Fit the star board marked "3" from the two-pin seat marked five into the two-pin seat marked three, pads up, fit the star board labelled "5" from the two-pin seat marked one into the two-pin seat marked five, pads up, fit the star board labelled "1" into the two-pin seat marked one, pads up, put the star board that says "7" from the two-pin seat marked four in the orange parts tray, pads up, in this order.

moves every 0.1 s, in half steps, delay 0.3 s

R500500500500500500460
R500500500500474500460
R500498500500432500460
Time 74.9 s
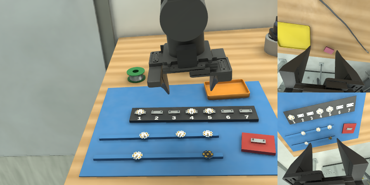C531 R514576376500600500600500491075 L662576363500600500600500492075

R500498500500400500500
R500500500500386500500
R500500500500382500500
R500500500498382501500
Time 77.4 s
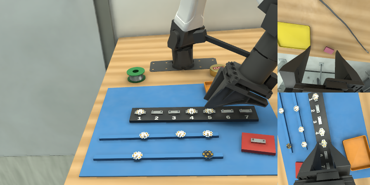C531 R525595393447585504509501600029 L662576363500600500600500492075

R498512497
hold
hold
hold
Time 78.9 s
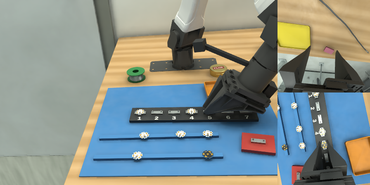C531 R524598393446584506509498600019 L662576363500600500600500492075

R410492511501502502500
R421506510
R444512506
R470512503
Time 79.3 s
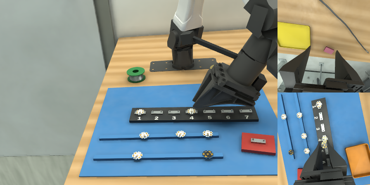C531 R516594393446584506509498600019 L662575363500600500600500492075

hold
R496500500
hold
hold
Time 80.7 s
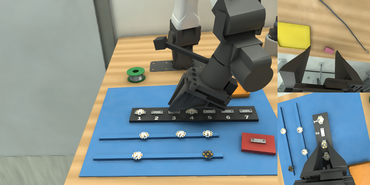C531 R505596395446584507509497600019 L662576363500600500600500492075

R501512502
R502514503
hold
hold
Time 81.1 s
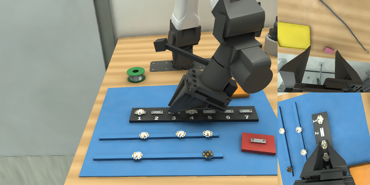C531 R505598395446584506508498600019 L662576363500600500600500492075

R505500504503502494500
R504492507503504494500
R505494504
R505500502
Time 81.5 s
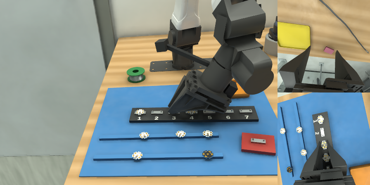C531 R505598395444583505508499600019 L662576363500600500600500492075

R505506502
R502510503
R499514503
R503518501
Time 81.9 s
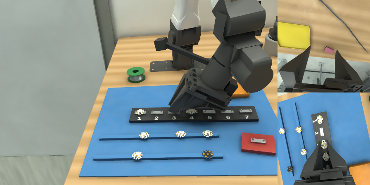C531 R505597396446584507510498600019 L662576363500600500600500492075

R504518503
hold
hold
R504506503501502493500
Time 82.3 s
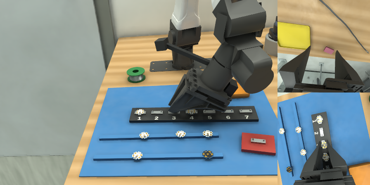C531 R505598396445583507509498600019 L662576363500600500600500492075

R502498503
R502498499
R503502496
R503508496501500497500
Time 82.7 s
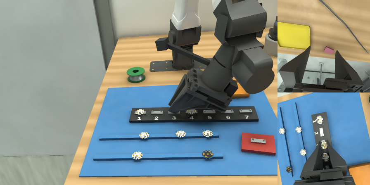C531 R505598396445583507509498600019 L662576363500600500600500492075

R502512499
R502516499
R504518500
R505518502502500495500
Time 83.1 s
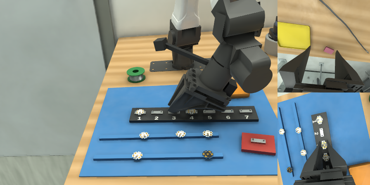C531 R505597396446584507510498599019 L662576363500600500600500492075

hold
hold
R506508499
R506500499500502491500
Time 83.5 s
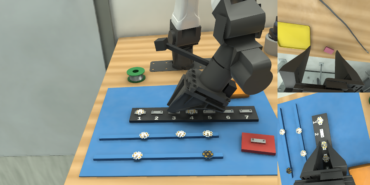C531 R504598396444583507509497600019 L662576363500600500600500492075

R506506499
R506512499
R504518500500500496500
R504520500
R505520502
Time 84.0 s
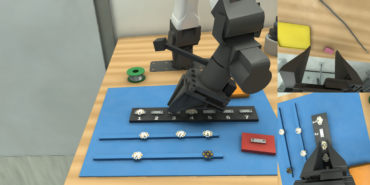C531 R504597396446584508510497599019 L662576363500600500600500492075

hold
hold
R507510501
R507504501501504493500
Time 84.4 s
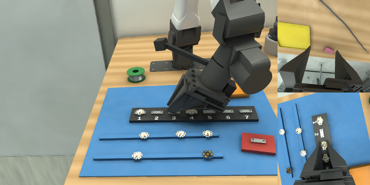C531 R504598396445583507509497600019 L662576363500600500600500492075

R507508501
R506512499
R504518500
R505522502
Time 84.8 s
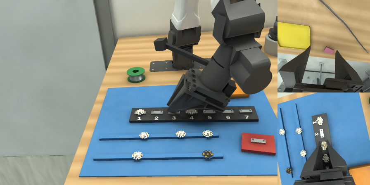C531 R504598396445583508509497600019 L662576363500600500600500492075

hold
hold
R505512502
R507506501
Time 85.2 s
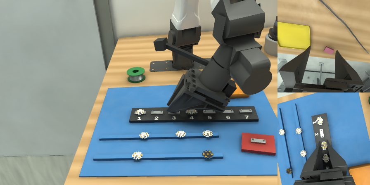C531 R504598396445583507509497600019 L662576363500600500600500492075

R506508499
R506512499
R506518499
R506522499
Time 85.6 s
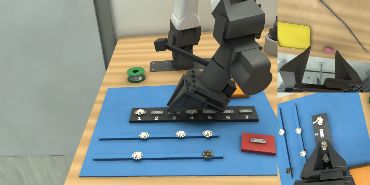C531 R504598396445583508509497600019 L662576363500600500600500492075

R504522500
hold
hold
R504502500
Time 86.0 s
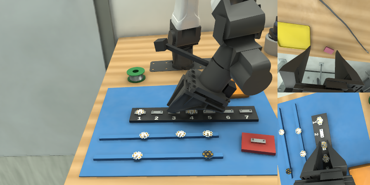C531 R504598396444583508509497600019 L662576363500600500600500492075

R503488501498500488500
R502486499496498477500
R503492498495498466500
R504500500497498461500
R504504500496500463500
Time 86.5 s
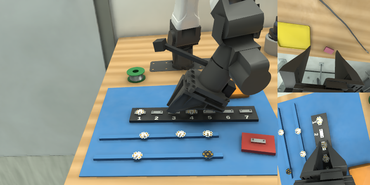C531 R504597396446584508510497599019 L662576363500600500600500492075

R503510501498500476500
R501514502500500488500
hold
hold
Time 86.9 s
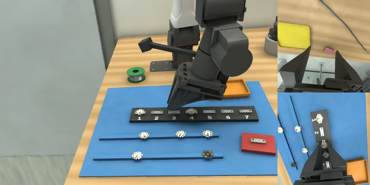C531 R504596396466594505508497600019 L662576363500600500600500492075

hold
R501504497
R501506493499500498500
hold
hold
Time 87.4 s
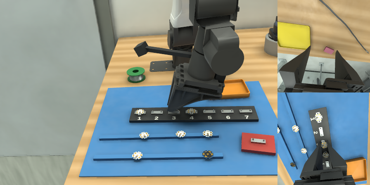C531 R504598396470595505509497600019 L662576363500600500600500492075

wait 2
R500502496
R500504496
R501508497
R502510499502500499500
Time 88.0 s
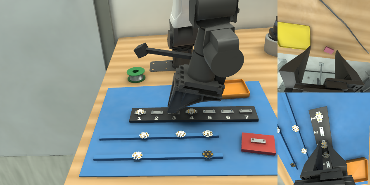C531 R504599396471595505509497600019 L662576363500600500600500492075

R501512497
R501508497502500499500
hold
hold
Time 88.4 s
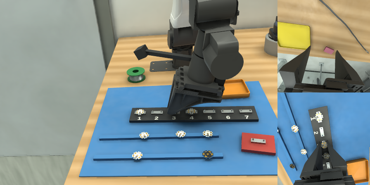C531 R504599396471595506509497600019 L662576363500600500600500492075

R503504496500500500510
hold
hold
hold
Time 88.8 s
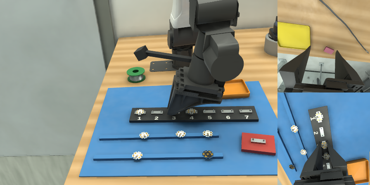C531 R504600396470595507509496599019 L662576363500600500600500492075

R501496497497500499500
R499482498
R487472501497500504500
R464470506501500513500
R438476512503500526500
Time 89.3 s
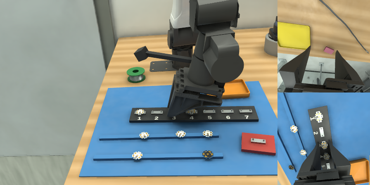C531 R504600396470595507509495599029 L662576363500600500600500492075

R417484512503500535500
R419496511505500534500
R436508508503500526500
R460512506503500517500
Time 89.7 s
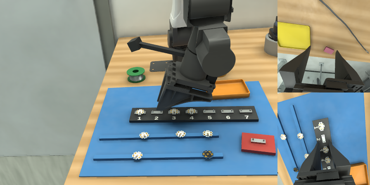C531 R499596396463593507510496599029 L662576363500600500600500492075

hold
hold
hold
R496510497
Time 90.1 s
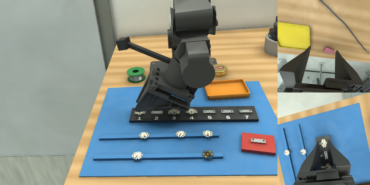C531 R486596398447584509511496599029 L662576363500600500600500492075

R495516496500498500500
R495516496
R498512497
hold
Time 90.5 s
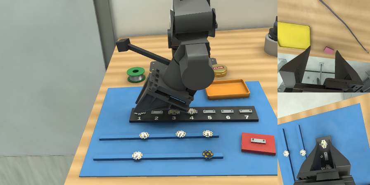C531 R486597398447584509511496599029 L662576363500600500600500492075

R500504500
hold
hold
R498502501500498500488
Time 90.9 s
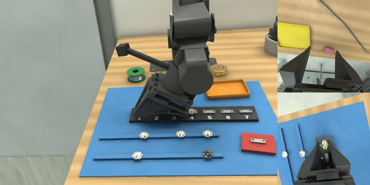C531 R485599398447584509510496599029 L662576363500600500600500492075

hold
hold
hold
hold
R499500498500500500500
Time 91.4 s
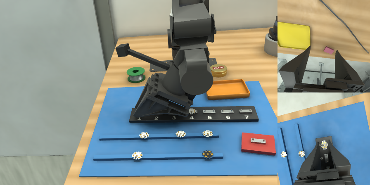C531 R485599398447584508510496599029 L662576363500600500600500492075

hold
hold
R500488500500500500493
R504476500
R526470497498500501500
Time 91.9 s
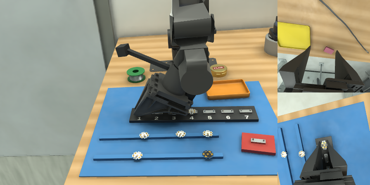C531 R485599398447584509510496599020 L662576363500600500600500492075

R553476493
R580484492497500499500
R595492490497500499500
R603498491497500499500
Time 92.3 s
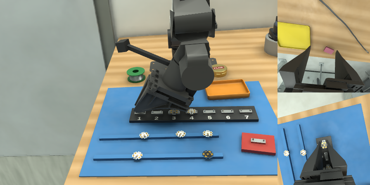C531 R487596398447584508510496599019 L662576363500600500600500492075

R603502491497500502500
R600502490
R594504489498502501500
R575512490497502499500
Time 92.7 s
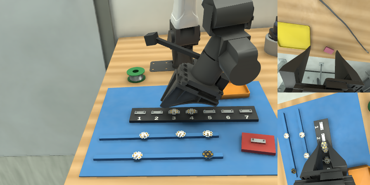C531 R503594396447585506509498600019 L662576363500600500600500492075

R552520494
R529518498
hold
hold
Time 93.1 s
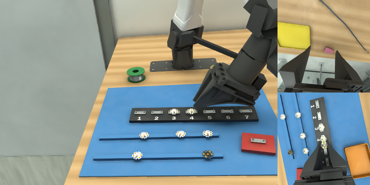C531 R520595393446584505509501600019 L662576363500600500600500492075

hold
R506504494496500497500
R508506489
R508506489496500497500
hold
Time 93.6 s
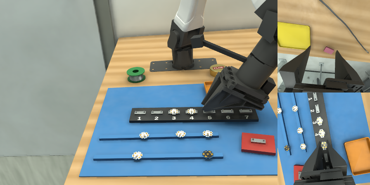C531 R523597393446584505509500600019 L662576363500600500600500492075

hold
hold
R501502502500500500500
R500500504503500501500
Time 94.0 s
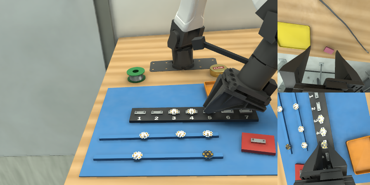C531 R524598392447585503509502600019 L662576363500600500600500492075

R501500506
hold
R501502502
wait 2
R501502502501500502500
hold
R501504502503500501500
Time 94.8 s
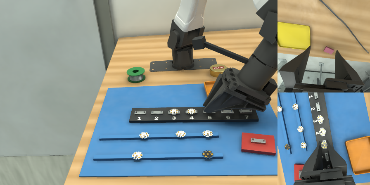C531 R524598392447585504509501600019 L662576363500600500600500492075

R500506500
R503510501
R503512501
R502510499500500500500
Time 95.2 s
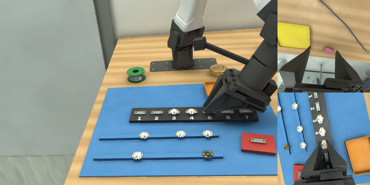C531 R524598393446584504509500600019 L662576363500600500600500492075

hold
hold
R504506500501500497510
hold
